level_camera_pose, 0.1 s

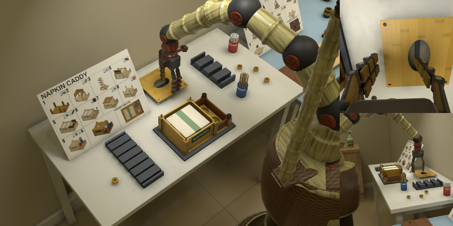R 1 1383 1399, 0 100 1, -63 -1 77, 78. Base. Camera 1447, 0 75 66, 100 0 0
R500846600500600501437499577078 B500500500

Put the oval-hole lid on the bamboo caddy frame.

R500851600500600501436499577078
